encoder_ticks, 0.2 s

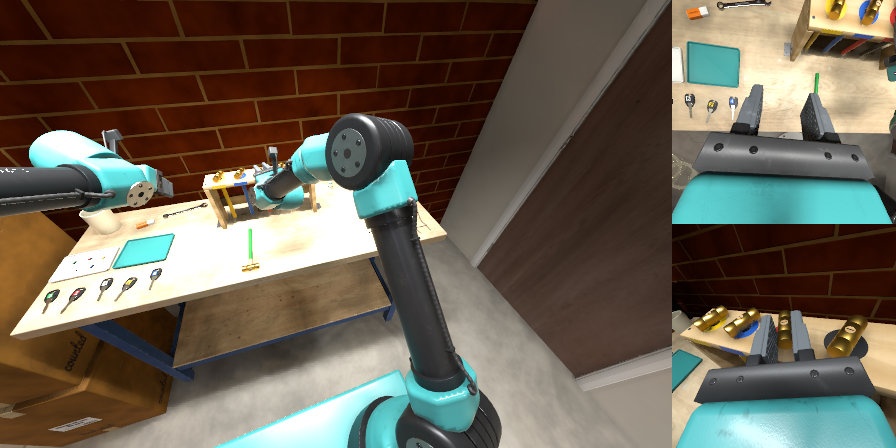R joints -22 45 96 6 -45 -23, 798 -5 221, 95 32 0, 32 -95 0, 20. L joints -11 12 113 -49 23 37, 637 252 299, 65 -9 -75, -14 -99 0, 48. Camera 48 -27 626, 69 -23 -69, -32 -95 0
1798,2558,3140,2118,1538,1787,20,1921,2185,3334,1490,2308,2463,48

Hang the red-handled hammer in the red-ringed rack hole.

1798,2558,3140,2117,1537,1787,34,1921,2185,3335,1490,2308,2463,48
